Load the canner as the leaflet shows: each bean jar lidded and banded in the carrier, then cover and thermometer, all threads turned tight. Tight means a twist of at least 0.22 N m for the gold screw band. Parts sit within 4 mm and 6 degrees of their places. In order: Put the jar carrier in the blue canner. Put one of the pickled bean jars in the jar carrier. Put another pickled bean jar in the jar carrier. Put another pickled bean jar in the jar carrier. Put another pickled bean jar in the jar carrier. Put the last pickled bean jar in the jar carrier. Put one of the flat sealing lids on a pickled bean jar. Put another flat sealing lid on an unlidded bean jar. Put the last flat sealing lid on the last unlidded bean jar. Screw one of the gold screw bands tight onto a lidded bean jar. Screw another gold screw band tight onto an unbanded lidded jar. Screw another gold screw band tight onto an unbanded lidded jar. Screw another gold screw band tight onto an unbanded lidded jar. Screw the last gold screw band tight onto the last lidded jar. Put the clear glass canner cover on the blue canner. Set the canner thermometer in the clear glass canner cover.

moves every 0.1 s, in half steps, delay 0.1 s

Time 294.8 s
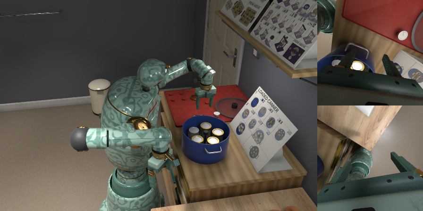C533 R504726462500600500444500417110e432668457 L568732605500600500592500539072e552693675

L497514606503422501500
L496516604503422501500
L498518603503422501500
L499518605503422501500
L497516606503422501500
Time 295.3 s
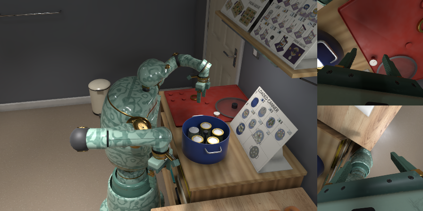C533 R504726462500600500444500417110e432668457 L567735633500600499541501591072e531696695

L497516606503422501500
L496518604503422501500
L496518604503422501500
L497518606503422501500
L497518606503422501500
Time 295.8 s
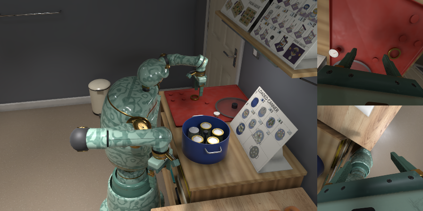C533 R504726462500600500444500417110e432668457 L567740661500600499469501595072e511701705

L496520604503424501500
L497532599503428501500
L496546587503436501500
L497568560503456501500
L498580533503476501500
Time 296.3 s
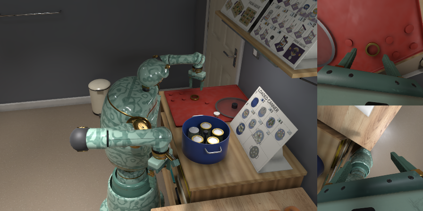C533 R504726462500600500444500417110e432668457 L567748688500600499416500554072e498705708

L498572516
L499552506
L498526501
hold
hold
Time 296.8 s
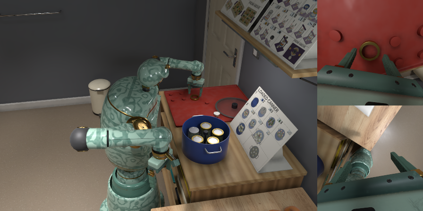C533 R504726462500600500444500417110e432668457 L566763692499600500410499545072e496706708

L500500500
L500502500
L500508500
L503516501
L503522501
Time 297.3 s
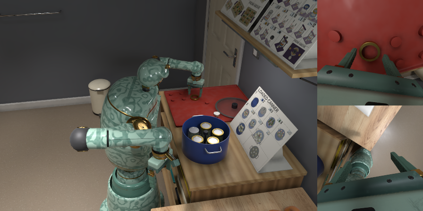C533 R504726462500600500444500417110e432668457 L567765692499600500411499545072e496706708

L500522500
L498520501
L498518501
L500510500
hold
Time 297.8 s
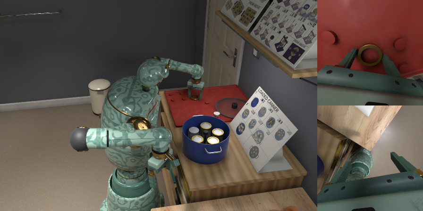C533 R504726462500600500444500417110e432668457 L567771692499600500411499545072e496706708

hold
L499500498500500500460
L500500500500500500460
L500500500500500500460
L500500500500500500490
L500500500500500500490
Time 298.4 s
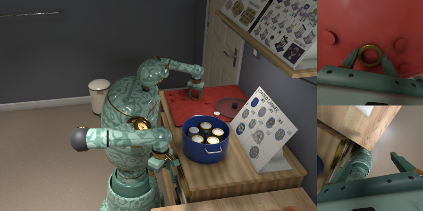C533 R504726462500600500444500417110e432668457 L567770692499600500411499545063e496706708

L500500500500500500490
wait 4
L499480498
L499458498
L498430494500496500500
L497412481500490500500
L493422447500472500500
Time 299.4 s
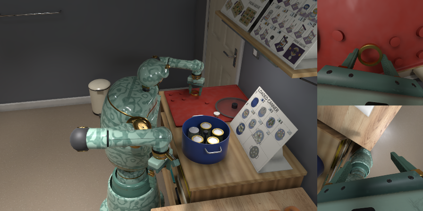C533 R504726462499600500444500417110e432668457 L567759691500600500410500543063e496706708

L491440412498452501500
L489456391499440503500
L485464382499434503500
L484468380498434501500
Re500502500 L484470378498432501500e571480483
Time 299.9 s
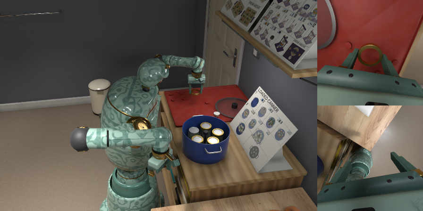C533 R504727462499600500444500417110e432668457 L563745665500600500400500494063e503704707

L485470375499432503500
L483468376498432501500
L483470379498434501500
L483468379498434501500
L483470376498432501500
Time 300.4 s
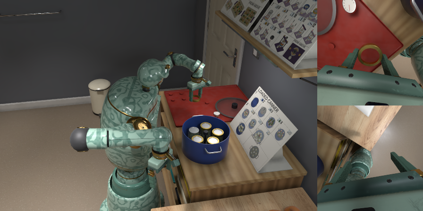C533 R504726462499600500444500417110e432668457 L558736629500600501427501431063e530692695

L483474376498434501500
L484480378498434501500
L482488377497434499500
L483494379497434499500
L483496379497436499500
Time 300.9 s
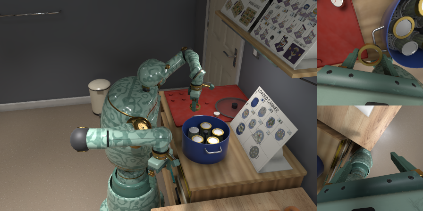C533 R504727462499600500444500417110e432668457 L554732600500600501475501403063e547677675

L483498379497436499500
L482502381497436499500
L487518402497448499500
L489534427497462499500
L495542460497478499500
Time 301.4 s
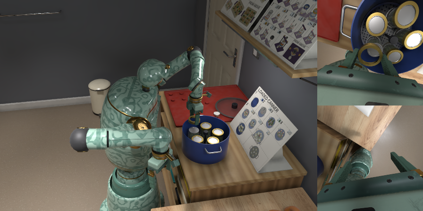C533 R504727462499600500444500417110e432668457 L549734571500600501529501404063e554663643

L498540487
L499524498498498501500
hold
hold
L500500500
hold
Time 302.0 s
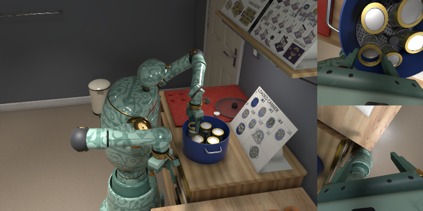C533 R504727462500600500444500417110e432668457 L549741567499600500535500406063e556666637

hold
L500502500
L503504501
L504508502
L501510502
L500510500
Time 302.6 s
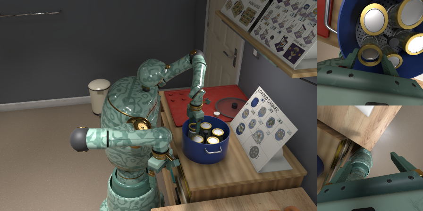C533 R504727462499600500444500417110e432668457 L550742567499600500536500407063e557667637

L500510500
L500510500
L498510501
L498510501
L500512500
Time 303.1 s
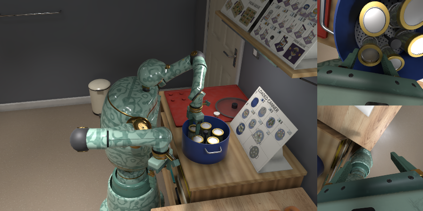C533 R504727462499600500444500417110e432668457 L550745567499600500535500406063e558668637

L500510500
L500500500
hold
hold
hold
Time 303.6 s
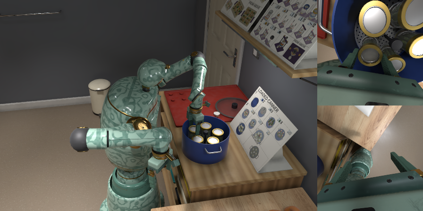C533 R504726462500600500444500417110e432668457 L550746567499600500535500406063e558669636

hold
hold
hold
L500502500
L500504500
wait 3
L500506500
L500508500500508500500
L500508500500522500500
L501510502500548500500
L501510502500578500500
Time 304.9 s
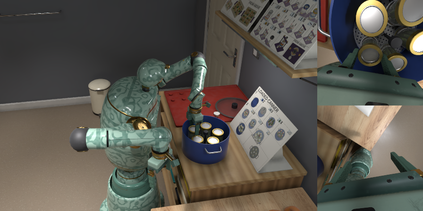C533 R504726462500600500444500417110e432668457 L550746567500600500524500403063e558670636

L501508502500596500500
L501508502502602499500
L500508500502604499500
L500510500500602500500
L501508502500604500500
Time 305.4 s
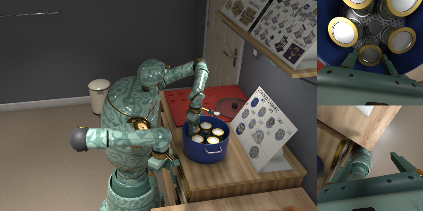C533 R504726462500600500444500417110e432668457 L549746567500600500438499422063e563680638

L501508502502604499500
L501508502502602499500
L500508500500602500500
L500508500500604500500
L500508500499604498500
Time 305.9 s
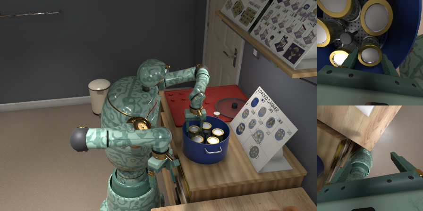C533 R504726462500600500444500417110e432668457 L550746567499600500400499507063e565691639

L500508500499602498500
L501510502500602500500
L501508502500602500500
L500508500500604500500
L500508500498604501500
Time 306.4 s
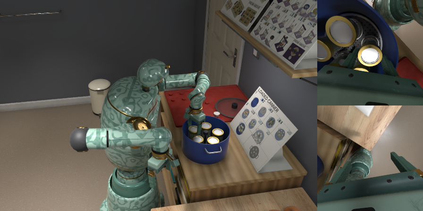C533 R504727462500600500444500417110e432668457 L550747567500600500449499586063e567702637

L500510500498604501500
L500510500498604501500
L500508500498602501500
L500508500498602501500
L500508500498602501500
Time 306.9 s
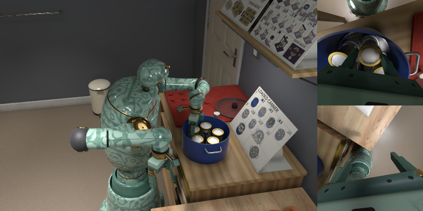C533 R504727462500600500444500417110e432668457 L550747567500600501542499591063e567711635

L500508500498604501500
L500508500497604502500
L500508500497604502500
L500508500498602501500
L499508498499594503500
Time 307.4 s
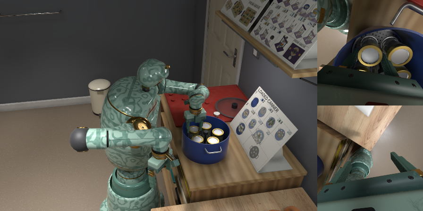C533 R504726462500600500444500417110e432668457 L550747567501600500598499517063e566720633

L500508500499580503500
L498508501499554503500
L498508501499526503500
hold
hold
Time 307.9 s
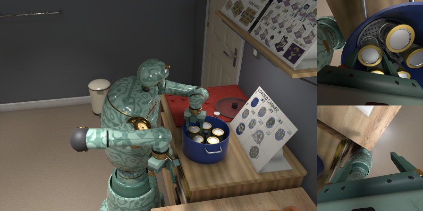C533 R504726462500600500444500417110e432668457 L550747567501600500594499467063e565724631

L500500500500500500510
L500500500500500500508
hold
hold
L498496501500496500500
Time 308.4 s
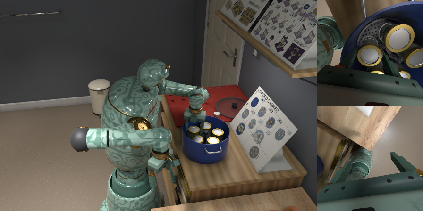C533 R504726462499600500444500417110e432668457 L550747567501600500594499467071e565724631

L498488501499476503500
L498480501499454503500e509452513
L498476501501428502500e511416524
L499478498500410500500e508402526
L501486497500404500500e502422521
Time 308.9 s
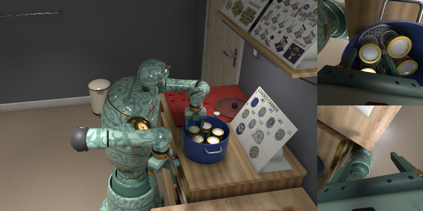C533 R504726462500600500444500417110e432668457 L550743567500600500600500509071e567713634

L500494500500402500475e498446516
L500496500500400500500
L500498500500402500500
L498498501500402500500
L498498501500402500500e493458507
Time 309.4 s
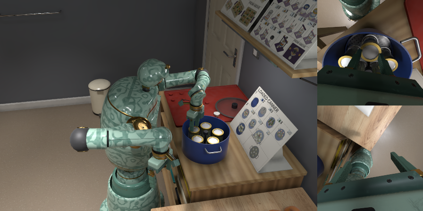C533 R504727462499600500444500417110e432668457 L550742567499600500552500586046e566696638

L499498498500402500500
L499498498500402500500
L500498500502402499500
L498498501500402500500
L497502499500402500500
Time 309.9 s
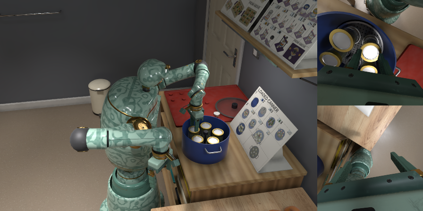C533 R504726462499600500444500417110e432668457 L550742567500600500461500592046e564684639

L500506500500404500500
L500508500500412500500
L497508499500430500500
L498504501500458500500
L500500500
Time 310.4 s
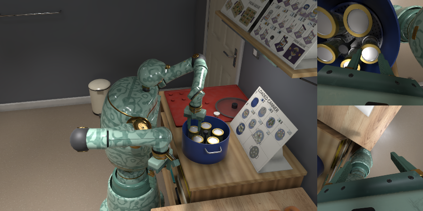C533 R504727462499600500444500417110e432668457 L549744567500600500407500538046e560673638

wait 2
L498500501
L498506501
L500510500500502500500
L500516500501516502500
L500522500501534502500
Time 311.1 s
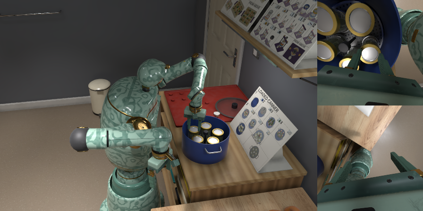C533 R504726462500600500444500417110e432668457 L549744567500600500407500536046e560673637

L500526500500562500500
L500526500500588500500
L501528502501600502500
L501528502498602501500
L503526501498602501500
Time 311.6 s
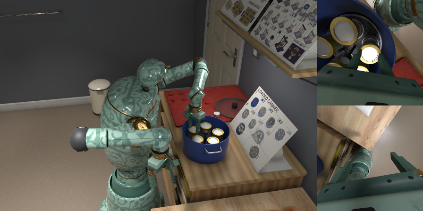C533 R504727462500600500444500417110e432668457 L549744567500600500445500584046e563681638

L502526499500600500500
L502526499500600500500
L502528499499602503500
L502528499499602503500
L502528499498602501500
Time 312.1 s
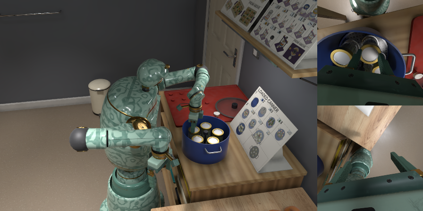C533 R504726463500600500444500417110e432668457 L549744567500600500536500593046e566692638

L502528499498602501500
L501526497499600503500
L501528497499600503500
L499528496498600501500
L499528496498592501500
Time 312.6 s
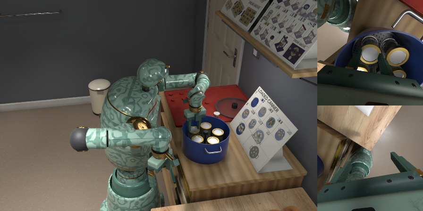C533 R504726463500600500444500417110e432668457 L549744568500600500597500526046e567703637

L501528497499578503500
L501528497499562503500
L499530498499550503500
L499530498501542502500
L499532498501540502500
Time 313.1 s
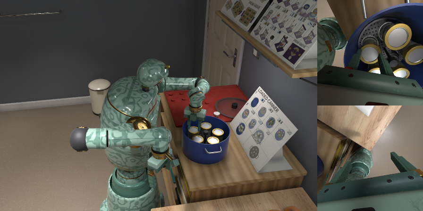C533 R503726462500600500444500417110e432668457 L549744567500600500592500461046e567710635

L499530498499530503500
L497530499499520503500
L497530499501518502500
L497530499501516502500
L497530499499516503500
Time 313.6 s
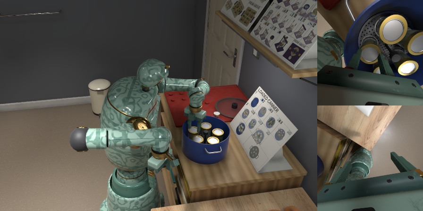C533 R504726462500600500444500417110e432668457 L550744567501600500580499440046e567712634

L497530499499516503500
hold
hold
L500494500
L501482502501502502516
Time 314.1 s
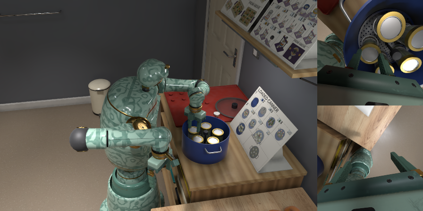C533 R504726462500600500444500417110e432668457 L549744567501600500575499434046e567713634

L507450510498496501500
L520424525498488501500
L546442553500472500500e490434567
L572478581500456500500
L585496597500448500500
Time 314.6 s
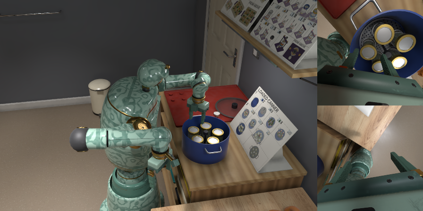C533 R504726462500600500444500417110e432668457 L555732573500600500581500442062e566700641

L582500596500448500500
L584500595502446499500
L584502595503446501500
L585506597503446501500
L584512598502448499500
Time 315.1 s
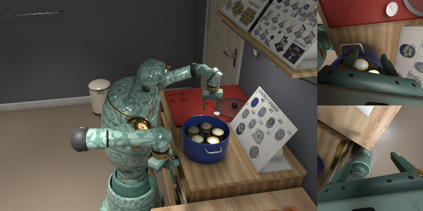C533 R504726462500600500444500417110e432668457 L578731599499600499599501489062e559700665

L582518596502448499500
L584522595502446499500
L583524594502446499500
L580526593502448499500
L581526595502448499500
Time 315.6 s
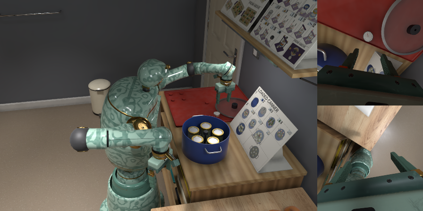C533 R504726462500600500444500417110e432668457 L602736625499600499592501538062e553703674

L584528595503446498500
L583528594503446498500
L578534587502448499500
L562554569502460499500
L541572547503474498500
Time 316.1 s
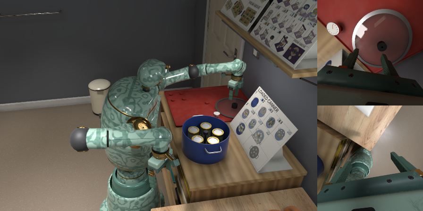C533 R504726462500600500444500417110e432668457 L625743650498600499563502578062e557706668

L521566524503486498500
L508550509
L503526501
hold
L499500498
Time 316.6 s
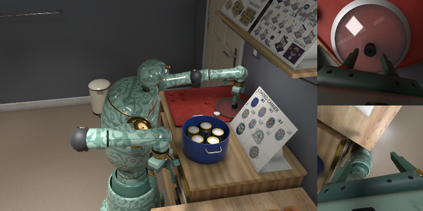C533 R504726462500600500444500417110e432668457 L631758657499600500552501585062e559712664

L499500498502498499500
L500500500
L500500500500500500500
hold
L498500501
L497508502
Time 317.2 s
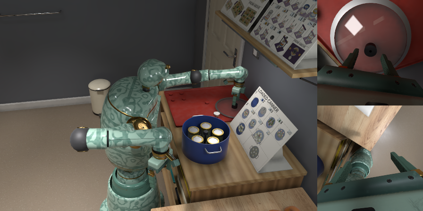C533 R504726462499600500444500417110e432668457 L631758656500600500552500586062e559712664

L496518505
L496524505
L498526501
L500524500
L498522501
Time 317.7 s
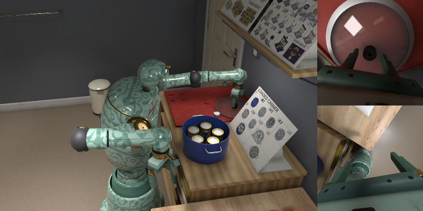C533 R504726462499600500444500417110e432668457 L630763657500600500552500585062e558714665

L498512501
hold
L499500498
L499500498499500498460
L500500500500500500460
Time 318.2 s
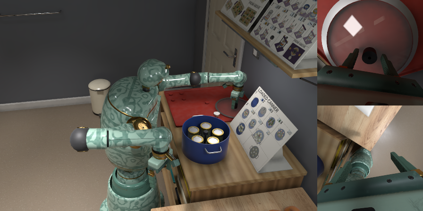C533 R504726462500600500444500417110e432668457 L630766657500600500552500585062e558716665

L500498500500500500460
L500498500500500500490
L500498500500500500490
L500498500500500500490
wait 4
L498478501
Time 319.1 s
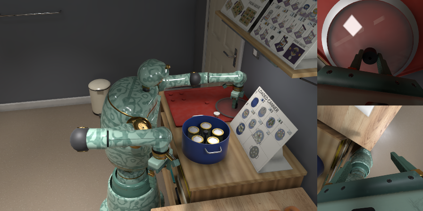C533 R504726462499600500444500417110e432668457 L630766657500600500552500585038e558716665

L497456499
L499424498
L492398496
L471392486499500498500
L447404478
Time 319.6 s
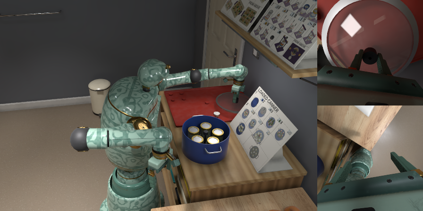C533 R504726462499600500444500417110e432668457 L630752657499600500552500586038e559710665

L425424471
L410440464
L405450456498502501500
L404454447
L413462433
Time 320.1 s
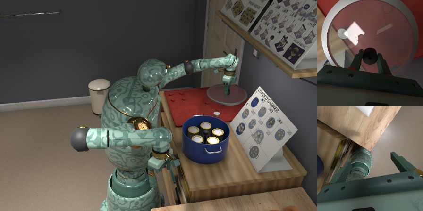C533 R504726462499600500444500417110e432668457 L606732647501600500552500586038e546700683

L421468416
L434478400
L447486393
L454492386
L457494384500504500500
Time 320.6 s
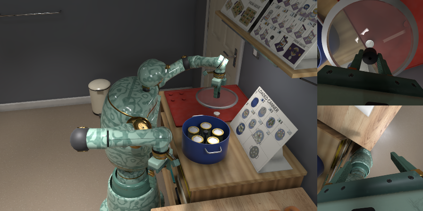C533 R504726462499600500444500417110e432668457 L589727626500600500552500586038e547695681

L457494384
L457494384
L457494384
L457494384
L457494387
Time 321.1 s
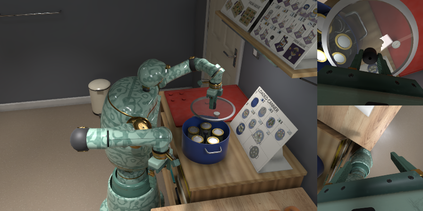C533 R504726462499600500444500417110e432668457 L578727595500600500553500585038e558689663

L458494388
L460494392
L462494398
L469496422
L478496450
